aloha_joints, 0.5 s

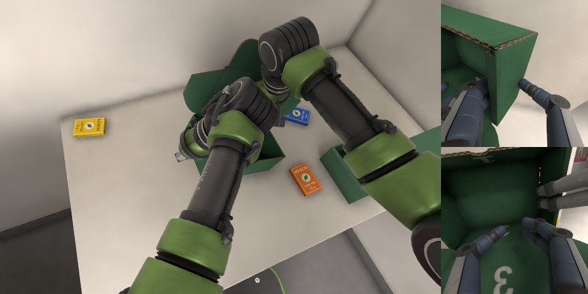R joints -12 11 82 -10 -89 -79, 544 -72 153, 7 52 -85, -7 85 51, 27, tips 0 -23 146, 12 21 147, -12 21 146. L joints -35 10 77 -36 -102 -40, 499 30 127, 31 -2 -95, -18 98 -8, 10, tips 0 14 143, 12 -10 143, -12 -14 145. Torso joints 801. Base. Camera 245 84 636, 44 -19 -88, -28 -96 6
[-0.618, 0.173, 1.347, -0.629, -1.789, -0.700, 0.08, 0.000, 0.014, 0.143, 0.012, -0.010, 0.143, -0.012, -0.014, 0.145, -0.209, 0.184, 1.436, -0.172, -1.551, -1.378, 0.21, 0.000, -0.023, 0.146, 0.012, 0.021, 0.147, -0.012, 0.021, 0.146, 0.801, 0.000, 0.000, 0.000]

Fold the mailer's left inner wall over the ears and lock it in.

[-0.588, 0.159, 1.265, -0.626, -1.693, -0.667, 0.10, 0.000, 0.015, 0.144, 0.012, -0.013, 0.146, -0.012, -0.013, 0.146, -0.247, 0.190, 1.430, -0.174, -1.557, -1.341, 0.21, 0.000, -0.023, 0.146, 0.012, 0.020, 0.146, -0.012, 0.021, 0.147, 0.801, 0.000, 0.000, 0.000]
